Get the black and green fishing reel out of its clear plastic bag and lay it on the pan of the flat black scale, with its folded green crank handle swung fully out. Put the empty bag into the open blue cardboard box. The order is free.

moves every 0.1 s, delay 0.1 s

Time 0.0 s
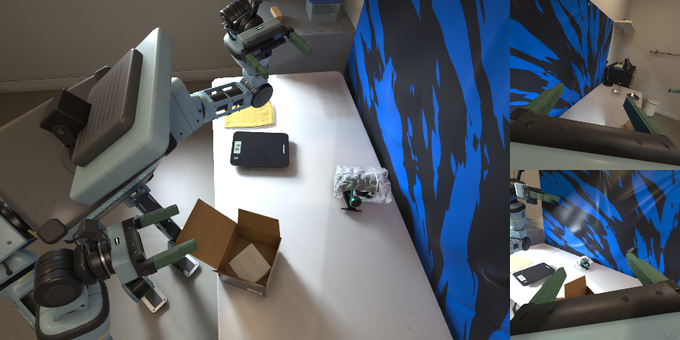C554 R469634315588508548547461421110e410703266 L520609402556508417417511445110e500679465

hold
R500497500e498496496 L500498500
R499492500e493488490 L499492501e499492502
R499484501e490478487 L499484501e497485503
R499478501e490472488 L499478501e497479503
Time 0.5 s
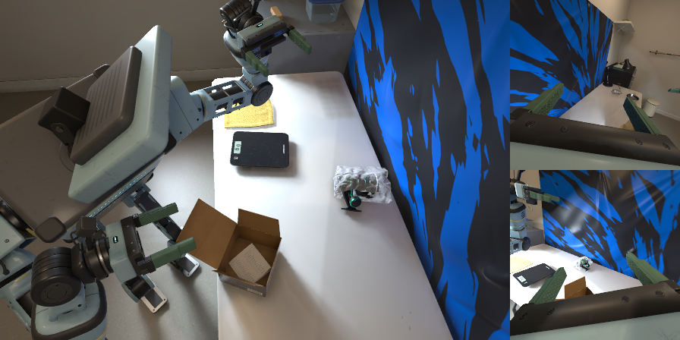C554 R469632315588508548546461421110e409701264 L520606402556507417417511445110e500677466

R499473501499500499500e492467488 L499473501e497474505
R500474500e493470491 L500474500500500499500e497474505
R500476500e494472494 L500476500e497477503
R500477500e493474495 L500477500e498478502
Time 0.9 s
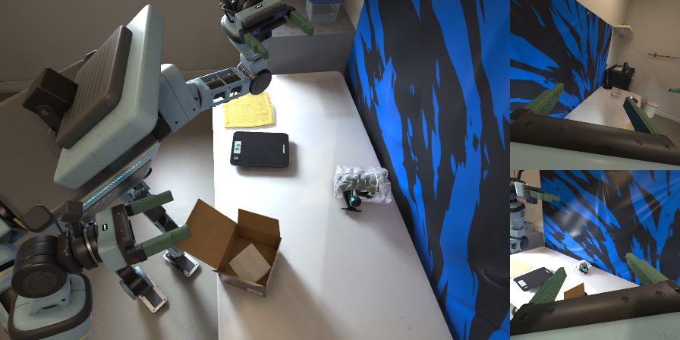C554 R469620315588507547546460421110e405687259 L520595402556507417417512445110e499666468

R500478500e493475496 L499478500e498478501
R500479500e492476497 L499479500e498479501
R500479500e491475497 L500479500e497479502
R500478500e491474497 L501478500e497478502
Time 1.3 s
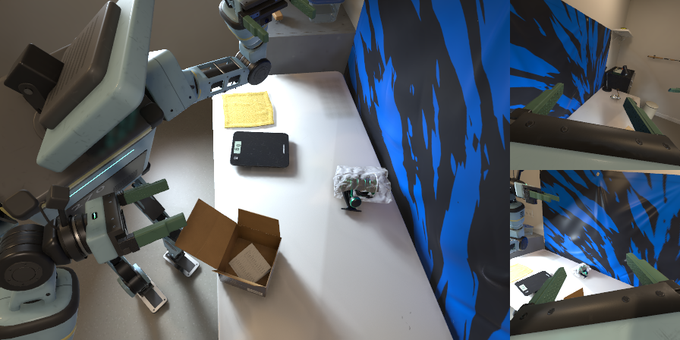C554 R469611315588507547546460421110e402676257 L519585402556507417417512445110e498656468

R500481499e489476497 L501481500e498481500
R501488499501500501500e485483498 L502488499500500501500e498488498
R501497499e488491499 L502496498
R501501499
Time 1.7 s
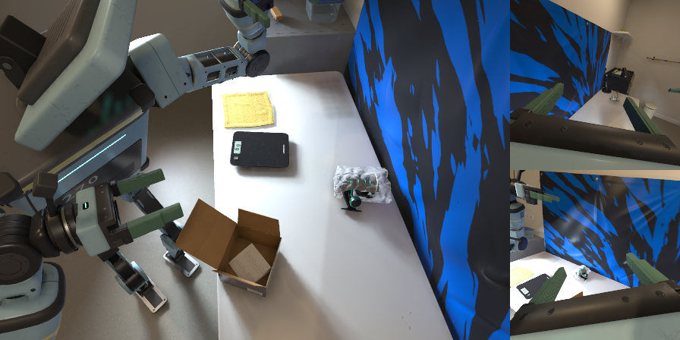C554 R469604315588507548546461421110e398666256 L520578402556507417417511445110e497648468

L501501499
hold
hold
L505510502501499501460
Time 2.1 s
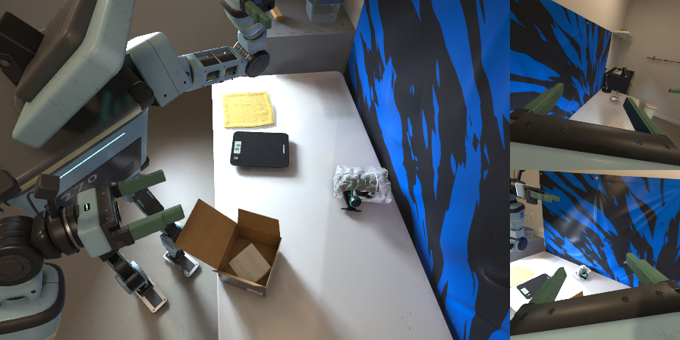C554 R469605315588508548546461421110e396666256 L520579402556507417417511445110e497648468

L512522504502498503460
L519533505502496504460
L524540506503495504460
L526544506503495505472
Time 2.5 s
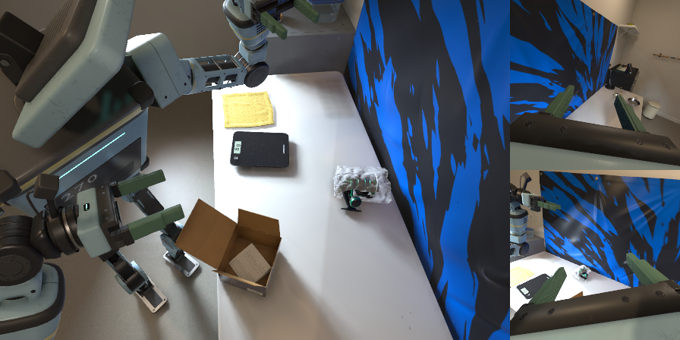C554 R469605315588507548546461421110e396666256 L526590403559512420419509442067e496656465

L526546507503495505500
L525546507504495505500
L526546507504495506500
L526546507504495506500
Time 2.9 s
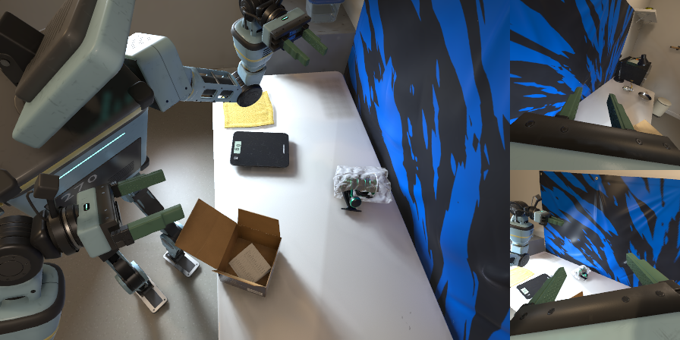C554 R469604315588507548546461421110e396666256 L537610406563520425423506437046e491672459

L526546507503495505500
L526546507503495505500
L526546507504495505500
L526547508504495505500
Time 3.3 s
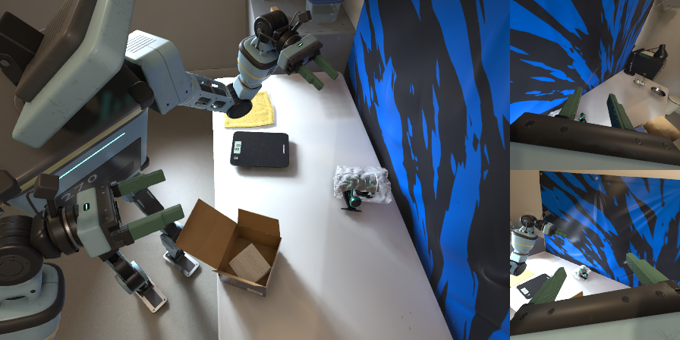C554 R469604315588507547546461421110e396666256 L549630409566529431427503432046e483683456

L525546508503495505500e485516493
L525546507503494506500e487514493
L526546507504494505500e489511494
L526547508504495505500
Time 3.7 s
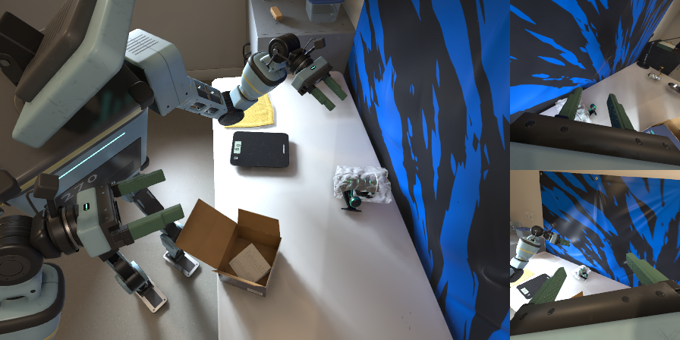C554 R469604315588507547546461421110e396666256 L560650412568538437432501427046e477690454

L525546508503495505500
L525546507503495505500
L525546507504495505500e498505494
L525546508504495505500e500504492
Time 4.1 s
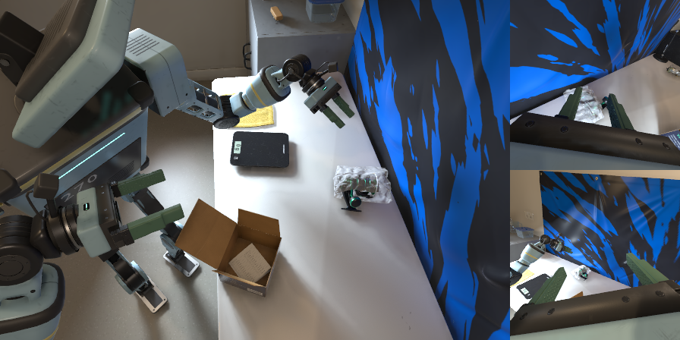C554 R469604315588507547546461421110e396666256 L571670416569546444437501422046e473693452

L525546508503494505500
L525545508503494505500
L525545508503495505500
L525545507503495505500e510499491
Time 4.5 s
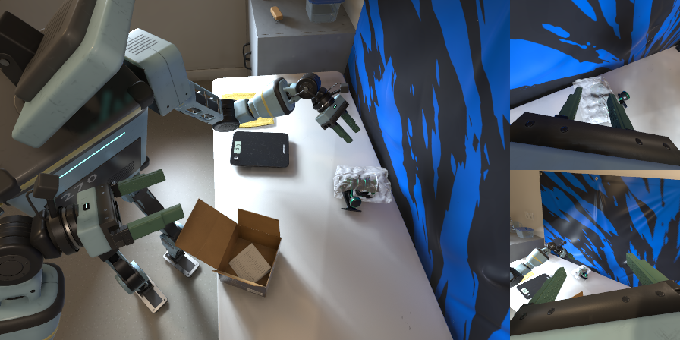C554 R469604315588507547546461421110e396666256 L582690419569554452443500418046e474694449

L523544506503495505500e511499488
L520538502503496504500
L517531499
L515529496
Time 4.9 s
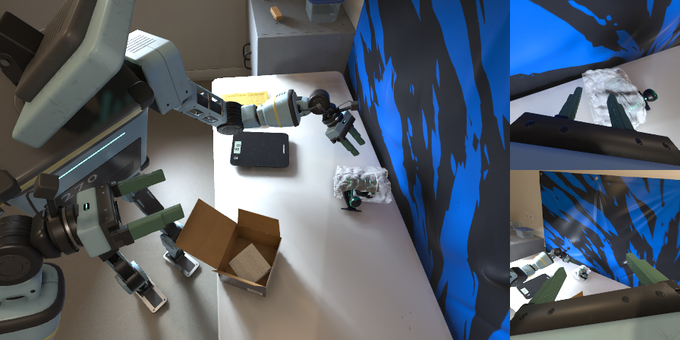C554 R469604315588507547546461421110e396666256 L591708420568560458448500415046e478693445

L514527494500499500500
L512524494
L509519495
L505511496
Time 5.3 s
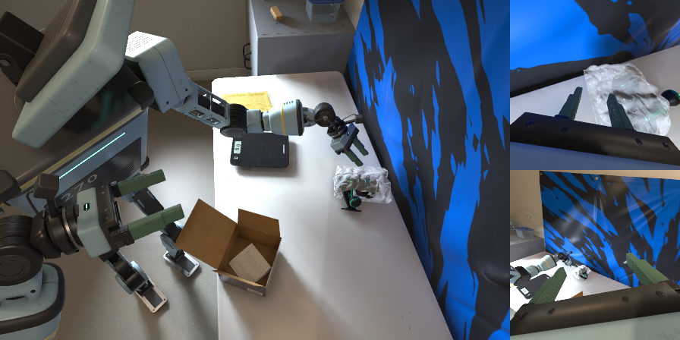C554 R469604314588507547546461421110e396666256 L597720418568560459448500414046e482692441

hold
hold
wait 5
L500503501
L500505501
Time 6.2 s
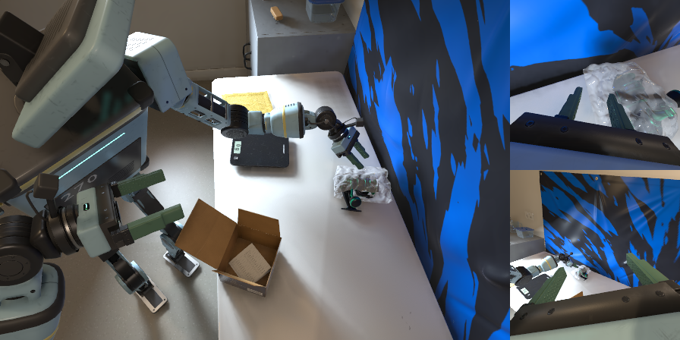C554 R469604315588507547546461421110e396666256 L597721417568560459449500414046e483692440

L500506500e500501495
L500505499e500501495
L500505499e500501498
L500506500e500501499
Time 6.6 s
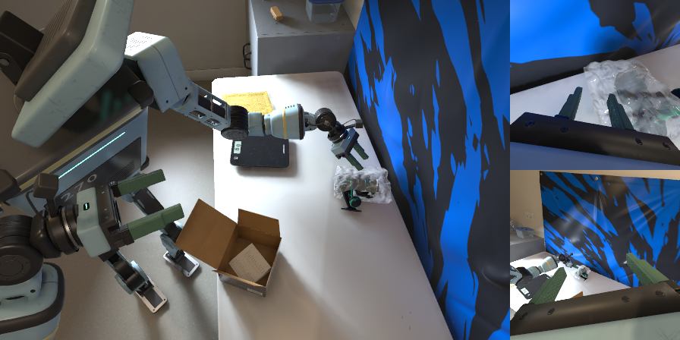C554 R469604315588507548546461421110e396666256 L597723417569560459449500414046e483692438

L500506501
L500505500
L500506500
L500506500
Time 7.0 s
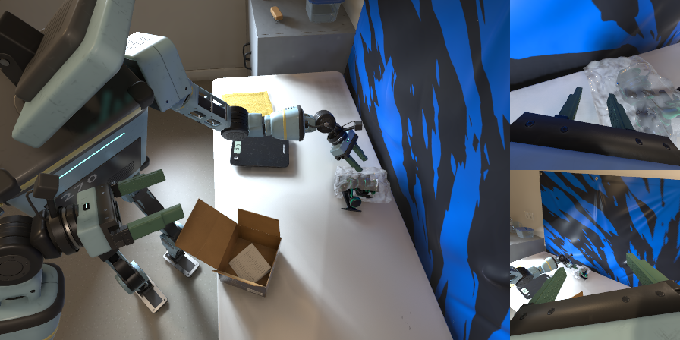C554 R469604315588507547546461421110e396666256 L597726417568560459449500414046e483693438

L500505501
L500505500
L500506500
L500506500
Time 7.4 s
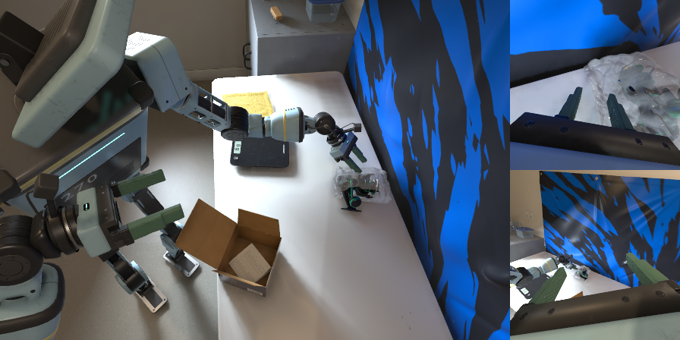C554 R469604315588507547546461421110e396666256 L597728417568560459449500414046e483693438

L501505500
L501505500
L500505500
L499506501
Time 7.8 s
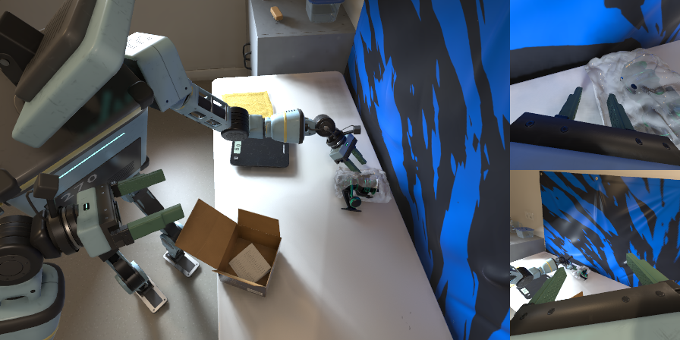C554 R469604315588507548546461421110e396666256 L598731417569560459449500414046e483692437

L500500500
L500500500
hold
hold
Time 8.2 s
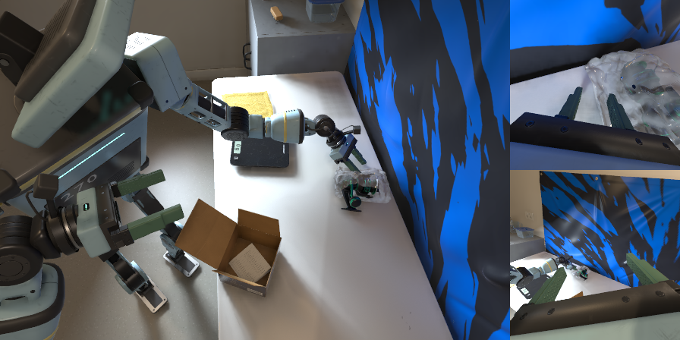C554 R469604315588507548546461421110e396666256 L598731417569560459449500414046e483692437

hold
hold
L500500500500500500460
L499500500500500500460
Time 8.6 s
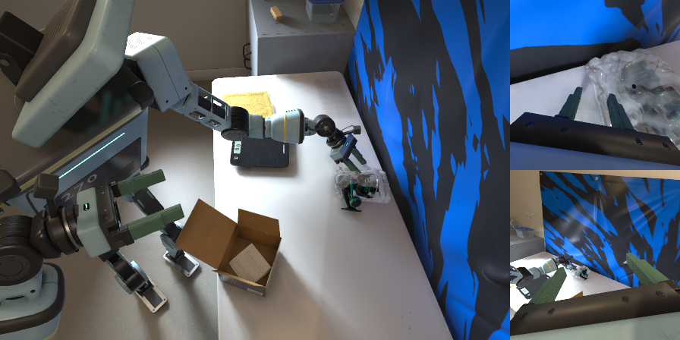C554 R469604315588507547546461421110e396666256 L598731417569560459449500414046e483692437

L499500500500500500460
L500500500500500500471
hold
hold
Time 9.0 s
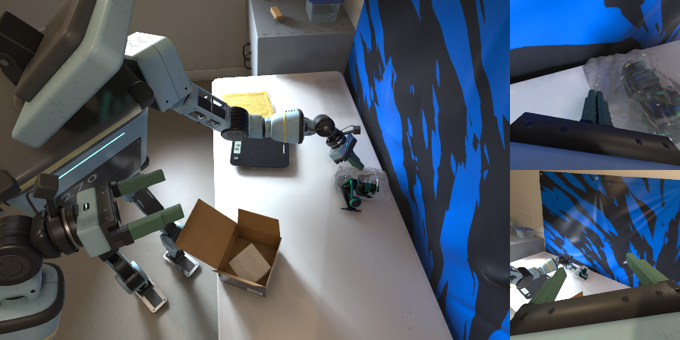C554 R469604315588507548546461421110e396666256 L597730417568560459448500414001e483693437

hold
hold
hold
hold
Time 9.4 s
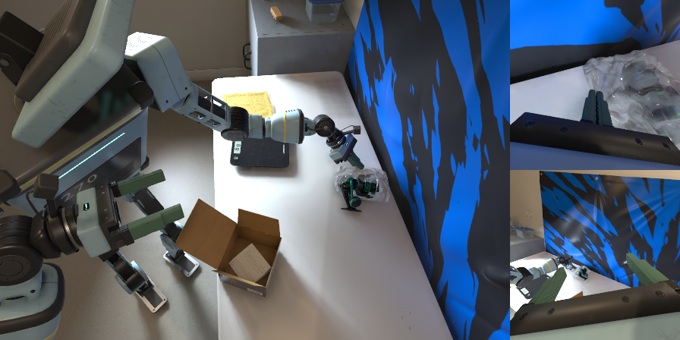C554 R469604315588507548546461421110e396666256 L598730417568560459448500414001e483693437

hold
hold
L499494506
L498487512
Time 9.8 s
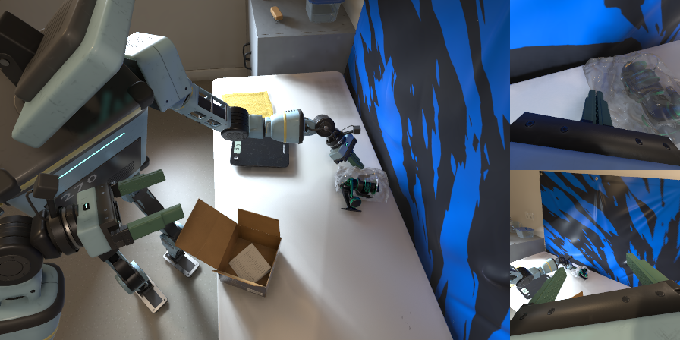C554 R469604315588507548546461421110e396666256 L597730417568560459448500414001e483693437

L496483517
L495483519
L495482522
L496480523
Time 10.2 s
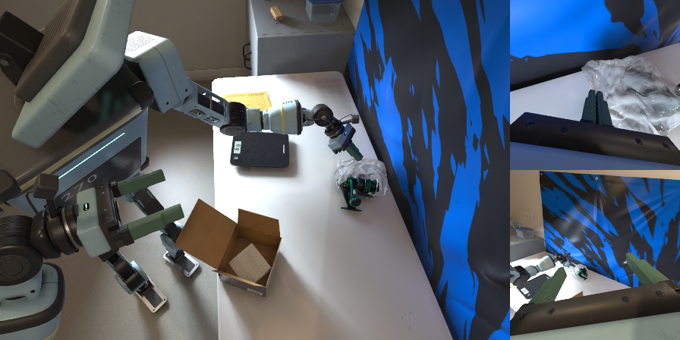C554 R469604314588507548546461421110e396666256 L596723425569560459449500414001e481692443

L495481522
L495481522e497496512
L495480521e498496511
L496477520e499494513
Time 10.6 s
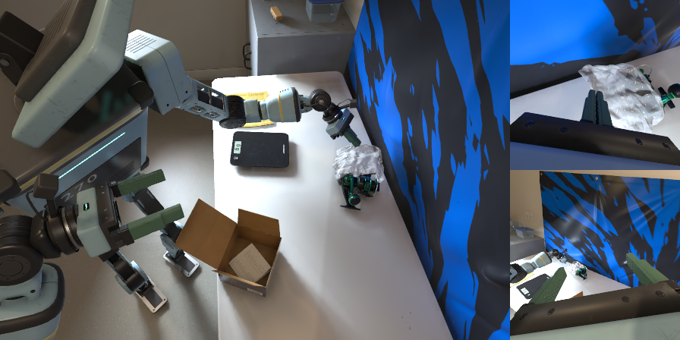C554 R469604315588507548546461421110e396666256 L594715435569560459449500414001e480690449

L496473516e500492513
L497468512e501491512
L498460507e505489511
L499453503e508486511
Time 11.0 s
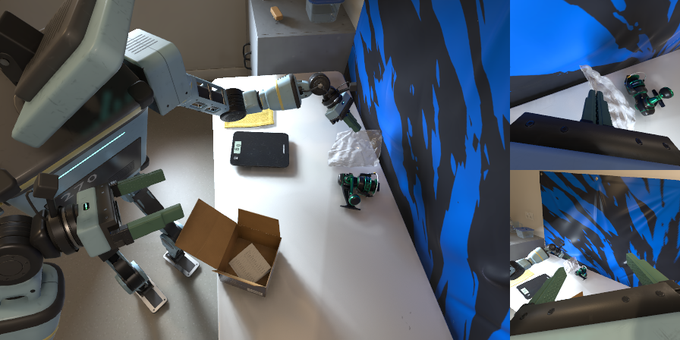C554 R469604315588507548546461421110e396666256 L592702441569560459449500414001e480687455

L500450501e510484510
L500453500e511484508
L500463500e510486506
L500474500
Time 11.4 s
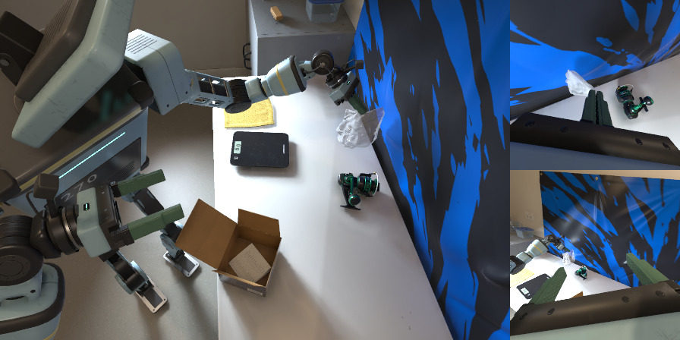C554 R469604315588507548546461421110e396666256 L592682442569560459449500414001e484681459

L500487500
hold
hold
hold
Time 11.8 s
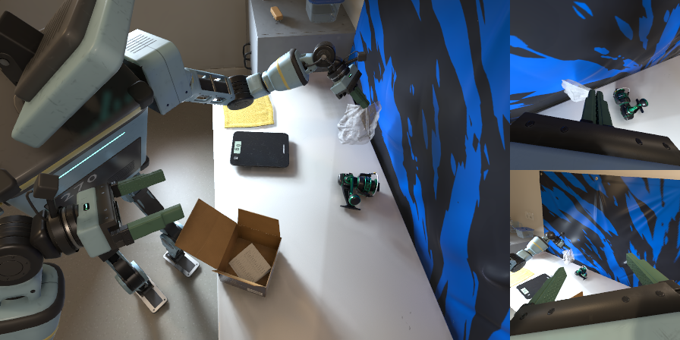C554 R469604315588507548546461421110e396666256 L592677442568560459449500414001e485678460

L500500500
hold
hold
hold
L494495493
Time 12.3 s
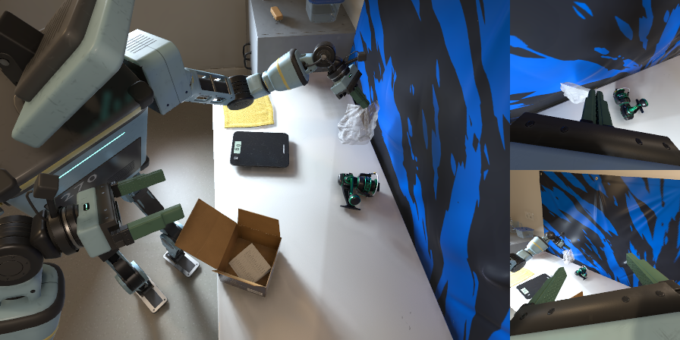C554 R469604315588507547546461421110e396666256 L592677442569560459449500414001e485678460

L488489485
L481483476
L476479471e495507497
L472475466500501500500e497507496
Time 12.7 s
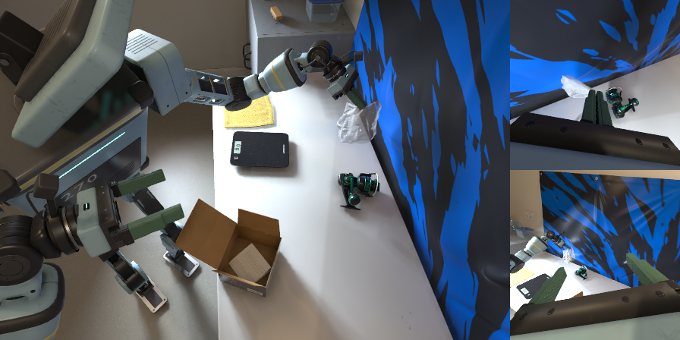C554 R469604315588507547546461421110e396666256 L586672434569560459449500414001e484679460

L470473464e499504497
L469473463e501501498
L469473463e504498497
L469474462e507496496
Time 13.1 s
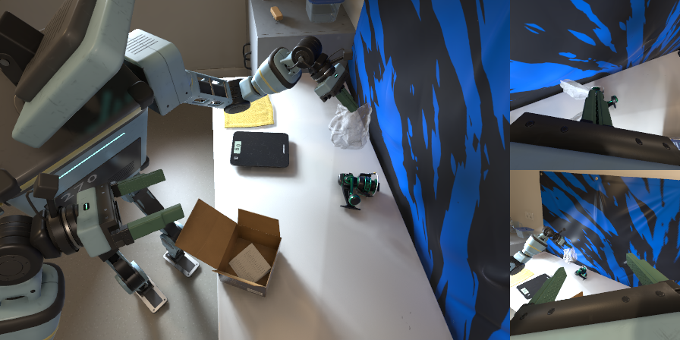C554 R469604315588507548546461421110e396666256 L573660419569560459449500414001e483681459

L469476462e510494496
L467479461e511493495
L466483460500502500500e512493494
L465485458500509500500e512493493
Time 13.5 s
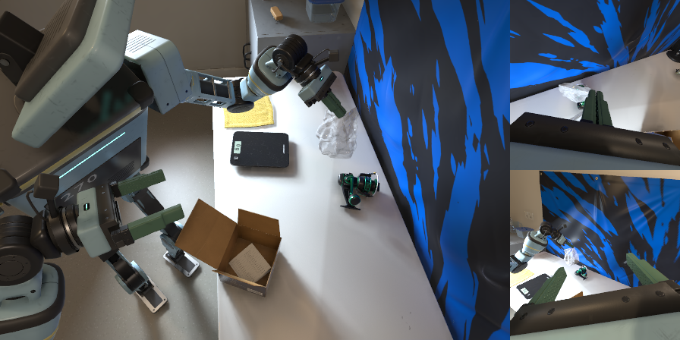C554 R469604315588507547546461421110e396666256 L559650403569560459448500414001e486679457

L464489456500516501500e511495491
L463493455499519500500e509497489
L463496455499520500500e509499488
L462498454500520500500e510499487
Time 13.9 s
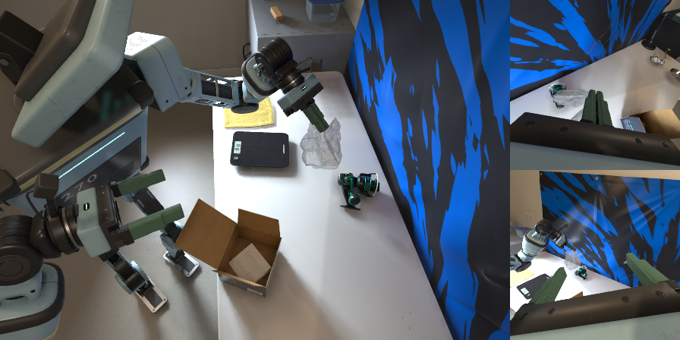C554 R469604315588507547546461421110e396666256 L543646384558560445431500428001e491677453

L462499455500519500500e510499484
L461500455499519500500
L461500456499519501500
L461500456499519501500
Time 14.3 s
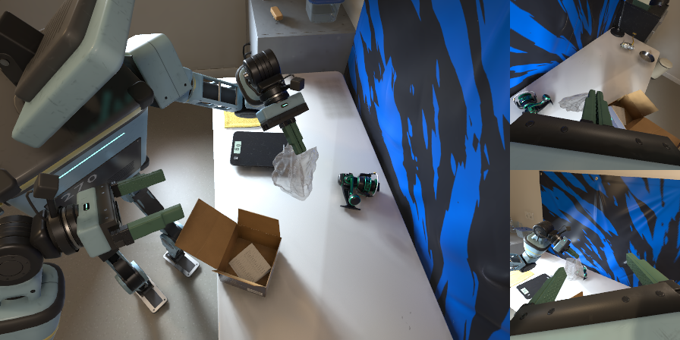C554 R469604315588507547546461421110e396666256 L526646365541559431414500449001e495676447

L462500456499519500500e511501470
L461500456500519500500e510503465
L462500457500519500500e509502464
L465500461499517500500e506501466
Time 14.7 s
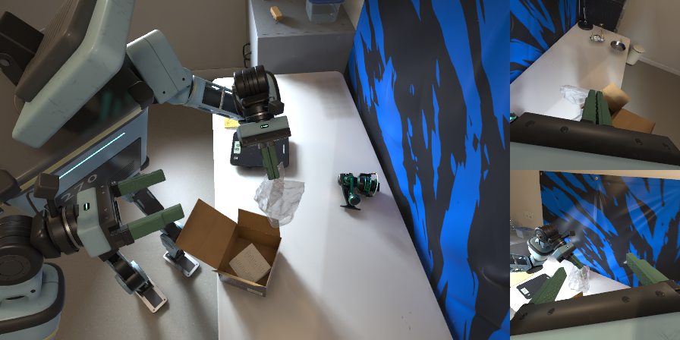C554 R469604315588507547546461421110e396666256 L509646346520559422403500475001e500676435

L469500466499515500500
L476499474499512500500
L483500481500509500500
L491500490
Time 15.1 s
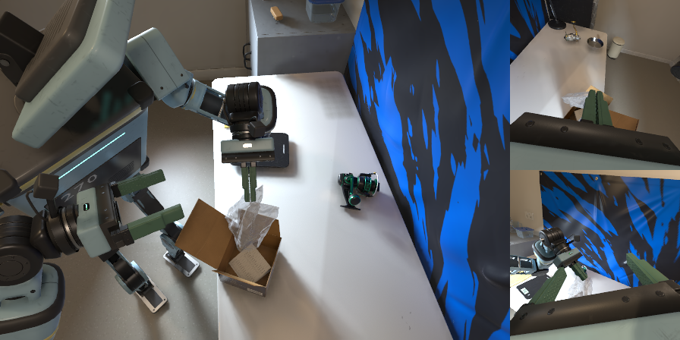C554 R469604314588507547546461421110e396666256 L497646333504559419400500495001e503676422

hold
hold
hold
hold
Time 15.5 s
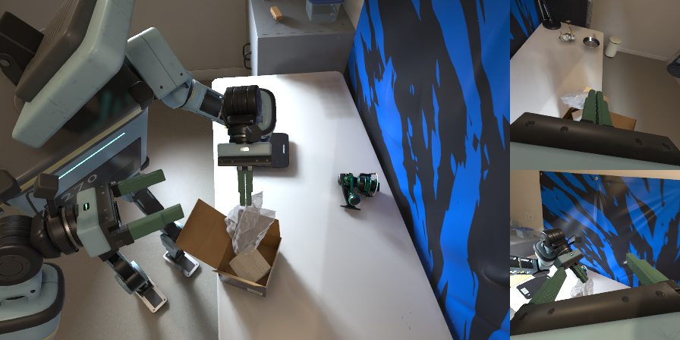C554 R469604315588507547546461421110e396666256 L496646331503559419400500497001e503676419

hold
hold
hold
hold
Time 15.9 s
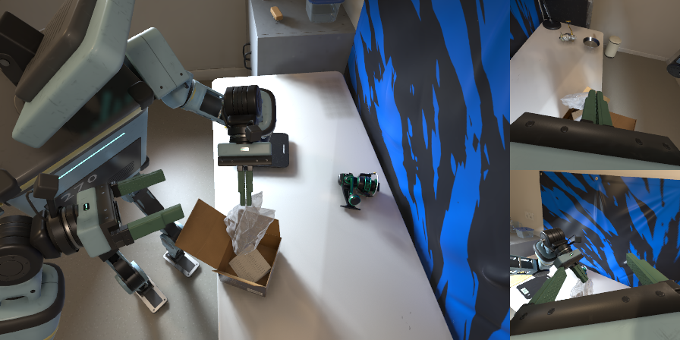C554 R469604315588507547546461421110e396666256 L496646331503559419400500497001e503676419

hold
L500512500
L500524500
L500533501
L501537501
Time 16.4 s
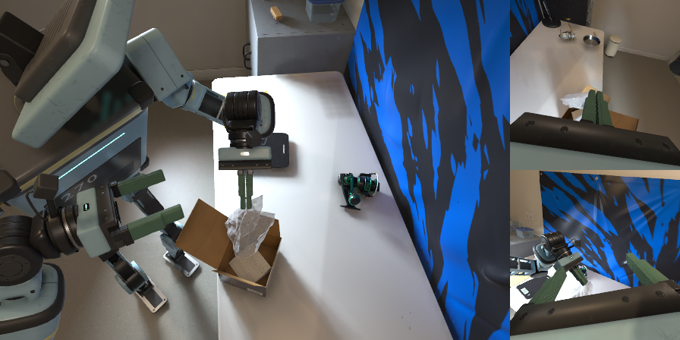C554 R469604314588507547546461421110e396666256 L496651331503559419400500497001e500679422

L500540500e475523521
L500539500e475521518
L500538498502500500500
L501538496505500500500
